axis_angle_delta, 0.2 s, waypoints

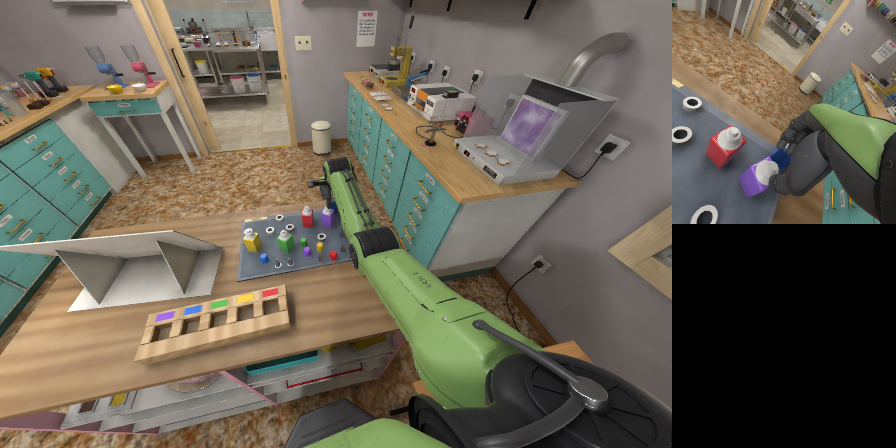R 761 -186 133, 0 0 -100, 100 -6 0, 36, tips 15 21 124, 24 72 126, 6 73 125, -10 40 66. Base. Head -17 46. Camera 127 -23 682, 66 -21 -72, -30 -95 0

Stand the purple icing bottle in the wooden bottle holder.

position: 0.1 0.0 -0.4; rotation: -0.55 0.36 -0.76 0.2; gripper: 3.5; thumb: 0.0 0.0 0.0; index: 0.0 0.0 0.0; middle: 0.0 0.0 0.0; ring: 0.0 0.0 0.0
base: 0.0 0.0 0.0
